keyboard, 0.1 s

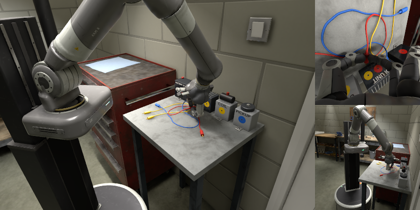R 143 459 808, -13 88 46, -27 -48 84, 5, tips 0 -17 157, 30 120 161, 0 11 160, -30 120 161. Base. Camera 1356, -2 47 88, 100 5 0

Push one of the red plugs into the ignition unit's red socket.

> d5 w12 i1 q6 j1 x5
